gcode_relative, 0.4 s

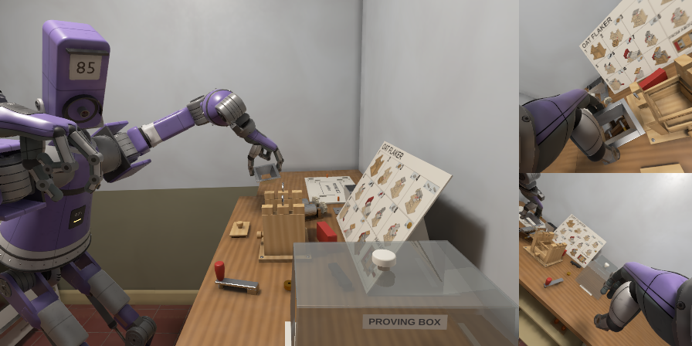R 490 -340 318, 19 9 -98, 89 41 21, 38, tips 15 20 124, 24 73 125, 6 73 125, -10 41 66. L 580 241 196, -15 11 -98, -84 -54 6, 59, tips 15 -10 124, 24 -86 125, 6 -82 125, -10 -43 56. Base. Camera 902 -658 437, -34 91 -25, 94 34 -6

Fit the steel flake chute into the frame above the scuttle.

T1 G91 G1 X0.0 Y0.0 Z0.0 A0.0 B0.0 C0.0 S38.3
T2 G91 G1 X55.6 Y-66.0 Z28.5 A6.1 B7.7 C-5.5 S44.7
